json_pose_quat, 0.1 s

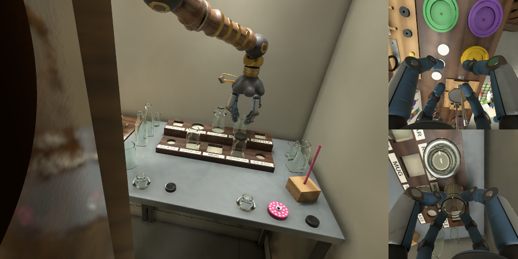R 733 -361 134, 0 0 -100, 48 -88 0, 47, tips 0 -33 178, 34 0 178, 0 34 179, -32 0 179. L 574 355 167, 0 0 -100, -71 -71 0, 59, tips 0 39 179, 40 0 179, 0 -39 179, -39 0 179. Base. Camera -99 -190 493, 88 3 -47, 7 -99 7
{"right": {"position": [0.733, -0.361, 0.134], "rotation": [0.001, -0.969, -0.246, 0.001], "gripper": 0.047, "thumb": [0.000, -0.033, 0.178], "index": [0.034, 0.000, 0.178], "middle": [0.000, 0.034, 0.179], "ring": [-0.032, 0.000, 0.179]}, "left": {"position": [0.574, 0.355, 0.167], "rotation": [0.000, 0.923, -0.384, -0.001], "gripper": 0.059, "thumb": [0.000, 0.039, 0.179], "index": [0.040, 0.000, 0.179], "middle": [0.000, -0.039, 0.179], "ring": [-0.039, 0.000, 0.179]}, "base": [0.000, 0.000, 0.000]}

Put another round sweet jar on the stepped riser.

{"right": {"rotation": [0.002, -0.969, -0.246, 0.001], "gripper": 0.049, "thumb": [0.000, -0.035, 0.179], "index": [0.036, 0.000, 0.178], "middle": [0.000, 0.035, 0.179], "ring": [-0.033, 0.000, 0.179]}, "left": {"middle": [0.000, -0.040, 0.179], "ring": [-0.040, 0.000, 0.179]}}
